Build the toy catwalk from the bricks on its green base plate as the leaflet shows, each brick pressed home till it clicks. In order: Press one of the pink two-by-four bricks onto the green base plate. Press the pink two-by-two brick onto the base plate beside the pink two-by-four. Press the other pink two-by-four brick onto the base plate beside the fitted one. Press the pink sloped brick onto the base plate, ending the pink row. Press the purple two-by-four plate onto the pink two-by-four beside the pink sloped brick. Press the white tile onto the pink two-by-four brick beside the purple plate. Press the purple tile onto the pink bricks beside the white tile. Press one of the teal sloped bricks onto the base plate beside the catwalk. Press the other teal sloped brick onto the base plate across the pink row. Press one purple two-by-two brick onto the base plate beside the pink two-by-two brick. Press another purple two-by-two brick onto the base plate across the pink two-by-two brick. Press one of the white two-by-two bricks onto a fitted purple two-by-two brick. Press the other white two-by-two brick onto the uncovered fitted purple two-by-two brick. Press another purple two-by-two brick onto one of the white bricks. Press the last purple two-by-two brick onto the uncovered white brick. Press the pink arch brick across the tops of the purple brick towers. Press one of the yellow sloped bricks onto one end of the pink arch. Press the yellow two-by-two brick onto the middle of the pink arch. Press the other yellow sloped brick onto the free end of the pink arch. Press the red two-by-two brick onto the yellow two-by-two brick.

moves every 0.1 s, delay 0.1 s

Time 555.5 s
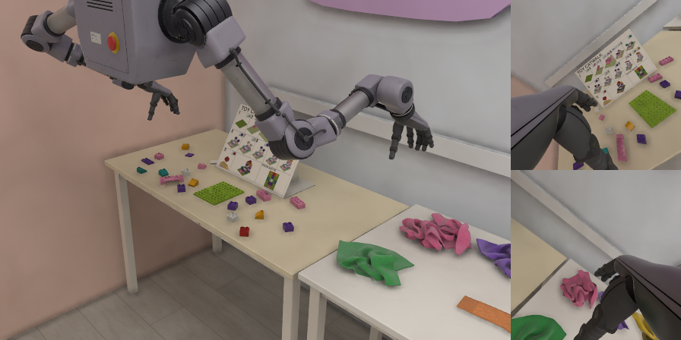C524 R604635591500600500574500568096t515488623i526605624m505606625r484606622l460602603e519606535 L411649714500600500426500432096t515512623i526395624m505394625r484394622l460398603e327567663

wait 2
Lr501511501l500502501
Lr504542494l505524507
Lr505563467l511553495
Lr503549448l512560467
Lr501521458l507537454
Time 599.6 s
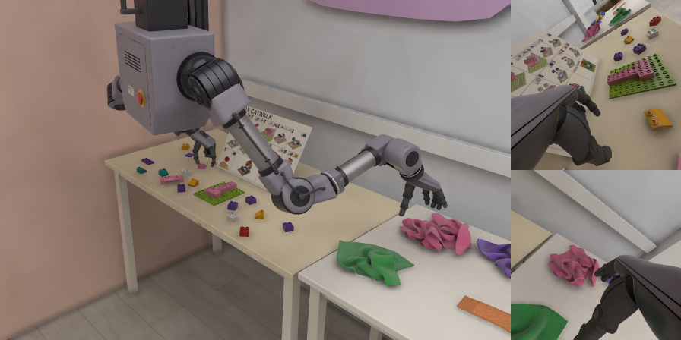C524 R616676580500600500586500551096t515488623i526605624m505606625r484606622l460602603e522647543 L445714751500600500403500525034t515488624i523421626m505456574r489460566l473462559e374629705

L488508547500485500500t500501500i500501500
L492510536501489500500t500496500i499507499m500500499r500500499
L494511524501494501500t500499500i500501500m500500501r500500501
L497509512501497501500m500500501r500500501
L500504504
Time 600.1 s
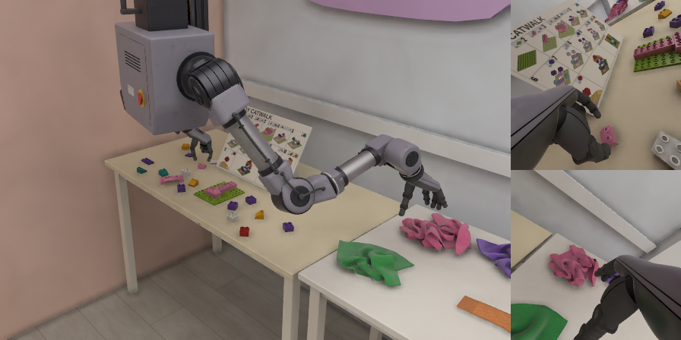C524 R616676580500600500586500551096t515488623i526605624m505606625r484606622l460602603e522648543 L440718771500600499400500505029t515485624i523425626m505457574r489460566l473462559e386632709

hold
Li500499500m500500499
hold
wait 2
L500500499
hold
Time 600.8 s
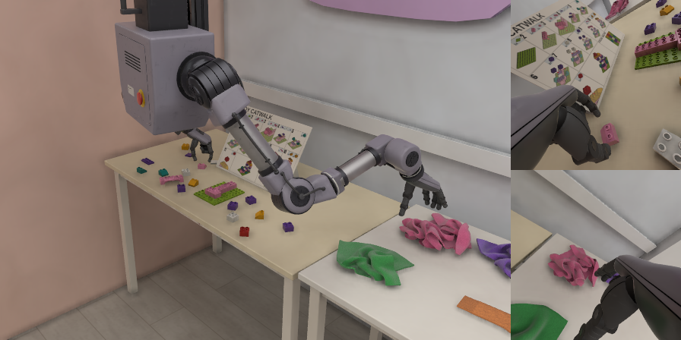C524 R616676580500600500586500551096t515488623i526605624m505606625r484606622l460602603e522647543 L440719771500600500400500504031t515485624i523422626m505456574r489460567l473462559e387633709

hold
hold
L499507501500499499500t500497500i500504500
L498514502t500495500i500505500
L499515502500499500500i500505500
L500511501500499500500t500496500i500505500
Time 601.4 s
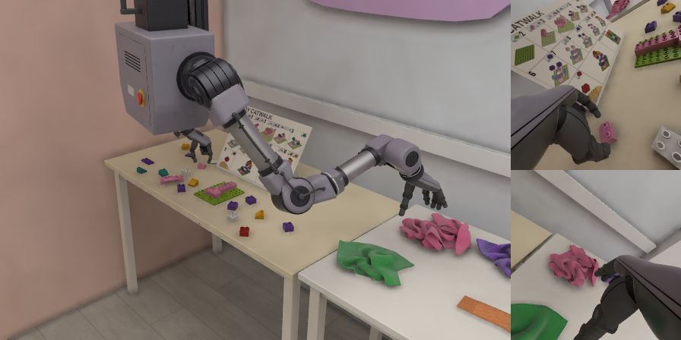C524 R616676580500600500586500551096t515488623i526605624m505606625r484606622l460602603e522647543 L440721771501600500400501503027t515483624i523425626m505456574r489460567l473462559e390634709

Lt500496500i500505500
L499502500t500496500i500506500
Lt500496500i500506500
Lt500496500i500506500
Lt500499500i500502500r500500499
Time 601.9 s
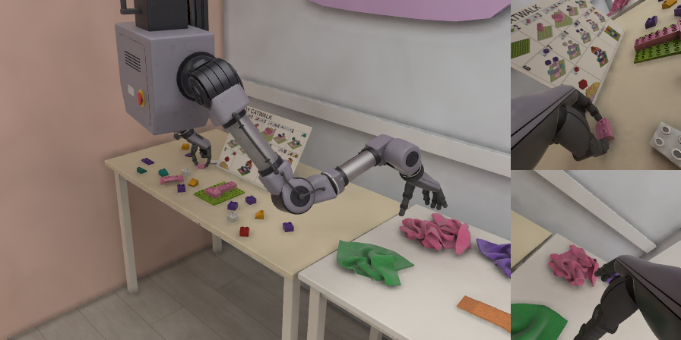C524 R616676580500600500586500551096t515488623i526605624m505606625r484606622l460602603e522647543 L440724771501600500400501502018t515477624i522433626m505456574r489460567l473462559e393636709

Lt501486496i499514495m500500499r500500498l500500499
Lt503472491i498526488m500500497r500500497l500500497
Lt504464486i497534483r500500497
L500498500m500500497r500500497l500500498
L500486500t507464486m500500497r500500497l500500498
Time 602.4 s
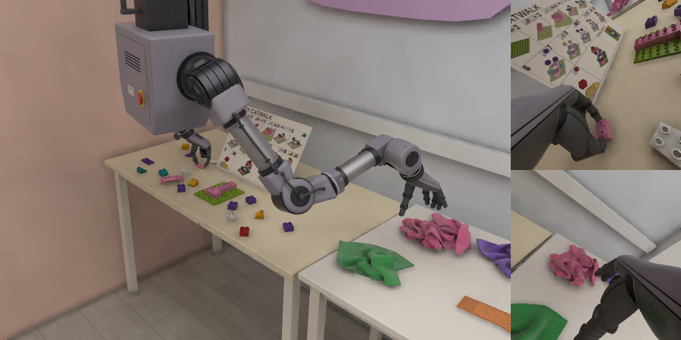C524 R616676580500600500586500551096t515488623i526605624m505606625r484606622l460602603e522647543 L440724771501600500400501502013t512475624i522436625m505456571r489460563l473462556e393636709

L500474501t509465486i497533483m500500497r500500497l500500498
L499469501m500500497r500500497l500500498
L500474500
L501485499t510465486m500500497r500499497l500499498
hold
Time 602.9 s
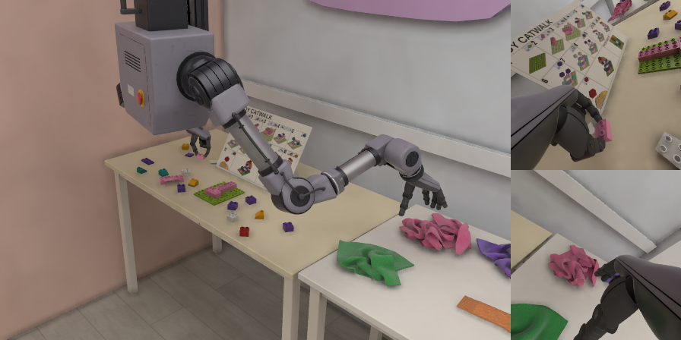C524 R616676580500600500586500551096t515488623i526605624m505606625r484606622l460602603e522647543 L440712772500600500400500502013t511474624i522436625m505456567r489460559l473462554e382629710

Lt510465486m500500497l500499498
L500500500t510465486m500499498r500499499
B500499501
Lm500499499r500499499l500499499 B501491511
B503477528
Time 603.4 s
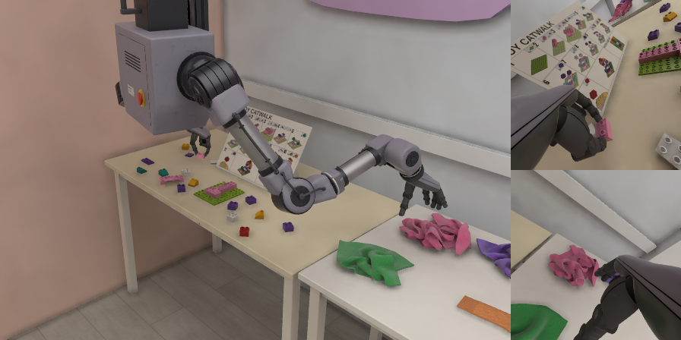C524 R617676581500600500586500551096t515488623i526605624m505606625r484606622l460602603e522647543 L439712771501600500400500502014t513475624i522436625m505455563r488458556l473461552e381628711

B505461546
B507453555
B507452557
B506460549
B503475530
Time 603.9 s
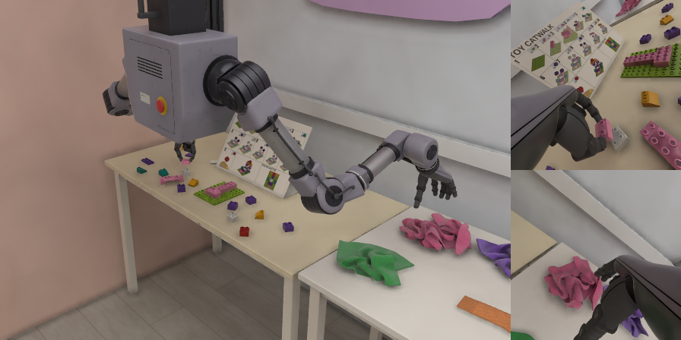C524 R631676596500600499576500565096t515488623i526605624m505606625r484606622l460602603e541647543 L424712753501600500401501485014t513475624i522436625m505455563r488458556l472460551e377628687

hold
Lt510464486r500499500
hold
hold
hold
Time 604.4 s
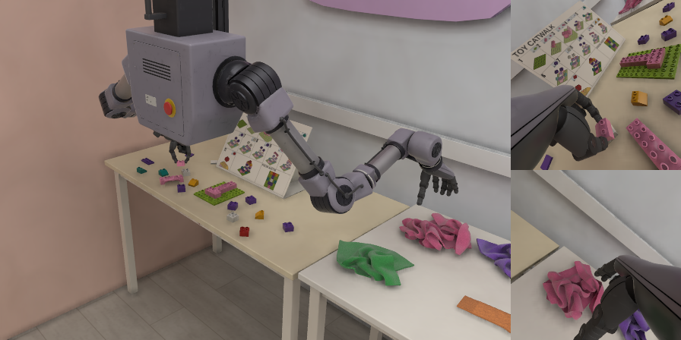C524 R632676600500600500574500568096t515488623i526605624m505606625r484606622l460602603e548647544 L420712750500600500402501482015t516475624i522436625m505455563r488457556l472460551e376628679

hold
hold
L503500494500493500500
L507500487500485500500
L508500482500481500500
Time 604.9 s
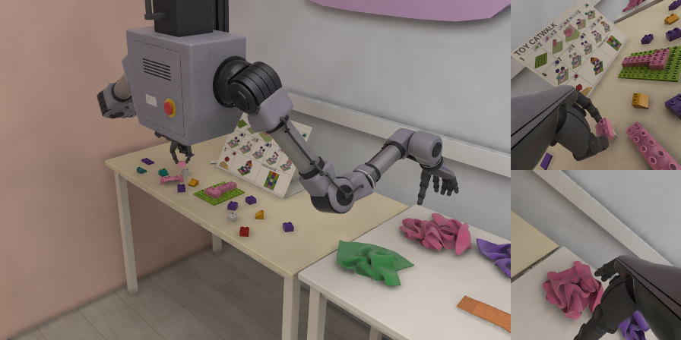C524 R633676600500600500574500568096t515488623i526605624m505606625r484606622l460602603e548647544 L421712749500600500403500475015t516475624i522436625m505455563r488457556l472460551e374628678

L509500483500481500500
L510499484500480500500
L509500484500480500500t505464485
L509500484500481499500
L509500485500480499500
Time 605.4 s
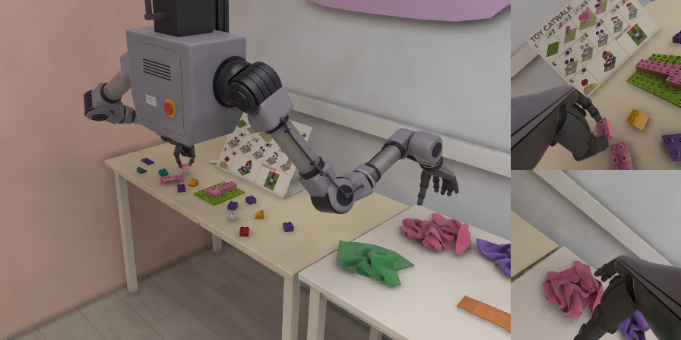C524 R633676600500600500574500568096t515488623i526605624m505606625r484606622l460602603e548647544 L426712740500600500417500444015t515475624i522436625m505455563r488457556l472460551e365627668

L509499485500480500500
L509500485501480500500
L509500485501480500500
L509500485500480500500
L508500486500480500500
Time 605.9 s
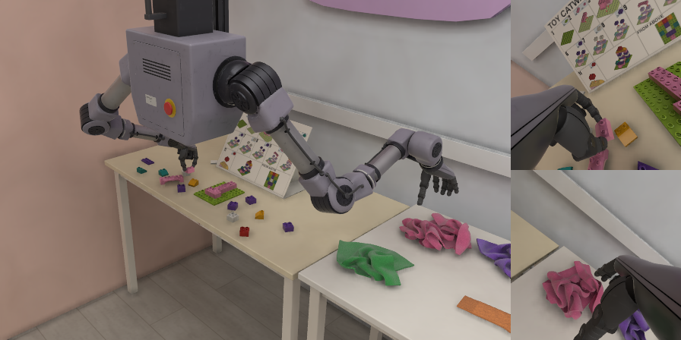C524 R633676600500600500574500568096t515488623i526605624m505606625r484606622l460602603e548647544 L430711732500600500443500418014t514475624i522436625m505455563r488457556l472460551e364635656

L508500486500480500500
L509500485500480500500
L509500485500481500500
L509500485500481500500
L508501484500480500500
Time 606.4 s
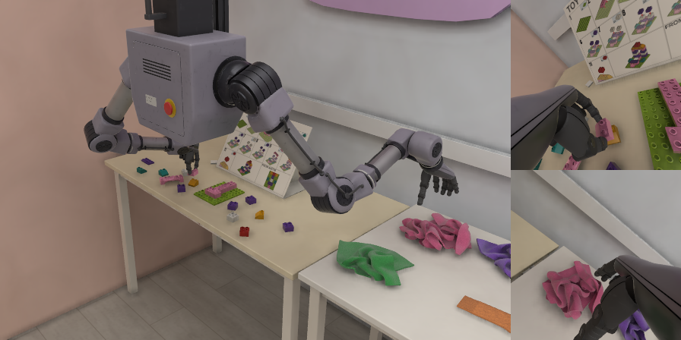C524 R633676600500600500574500568096t515488623i526605624m505606625r484606622l460602603e548647544 L435711724501600500475500403014t514475624i522436625m505455563r488457556l472460551e371645644

L509501484500480500500
L509501484500480500500
L509500485500481501500
L509500485500481501500
L509501485500480500500
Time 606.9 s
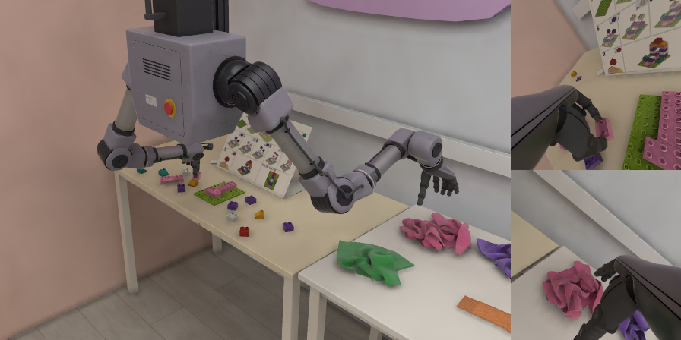C524 R633676600500600500574500568096t515488623i526605624m505606625r484606622l460602603e548648544 L439711716501600501511500401014t514475624i522436625m505455563r488457556l472460551e384655631

L509502485500481500500
L508501485500481501500
L508501485500481501500t508464485
L509501485500480500500
L509502485500480500500
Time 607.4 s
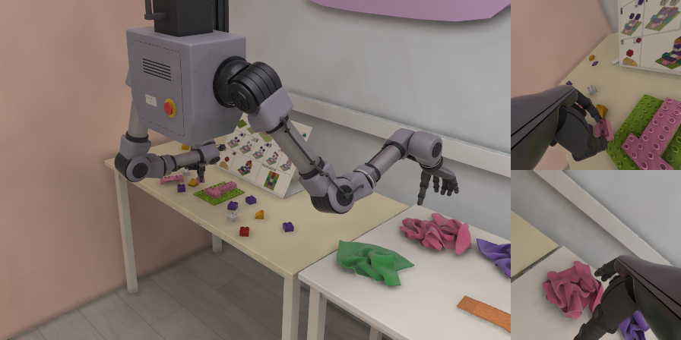C524 R633676600500600500574500568096t515488623i526605624m505606625r484606622l460602603e548648544 L443712708500600501544501410014t515475624i522436625m505455563r488457556l472460551e400661622

L509502485500480500500
L509502485500481500500
L508503485499481500500
L508504486499481500500
L508507486500484500500
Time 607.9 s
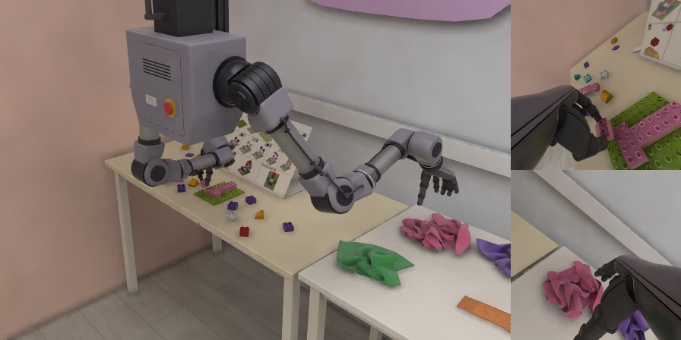C524 R633676600500600500574500568096t515488623i526605624m505606625r484606622l460602603e548648544 L448713700501600501573500432015t515475624i522436625m505455563r488457556l472460551e415663617

L508508487500489501500
L505506491
hold
hold
hold
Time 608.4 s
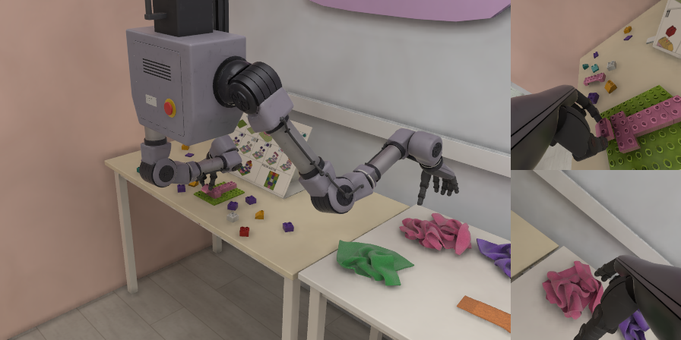C524 R633676600500600500574500568096t515488623i526605624m505606625r484606622l460602603e548647544 L450715696500600501582501442015t515475624i522436625m505455563r488457556l472460551e421663615

L499505498499499499500
L498510497
L498514498
L500514500
L501510501
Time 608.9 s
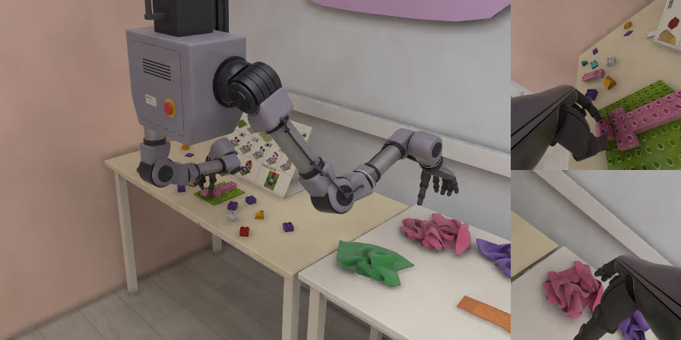C524 R633676600500600500574500568096t515488623i526605624m505606625r484606622l460602603e548647544 L450720695500600500582500443015t515475624i522436625m505455563r488457556l472460551e421663615

L501505501
L501502500
L502501500
L501501501
L499501502
